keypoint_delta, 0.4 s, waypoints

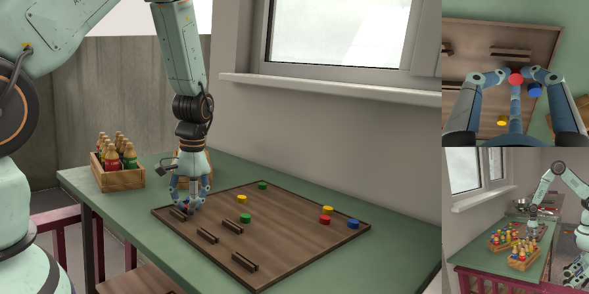R -57 360 759, 0 100 0, -24 0 97, 20, tips 0 -17 146, 16 9 146, -16 9 146. Base. Camera 382, 1 26 97, 100 -6 0

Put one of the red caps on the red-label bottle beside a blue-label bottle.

R484450516496501515503501486t500512494i484491492m515492492 B499500500
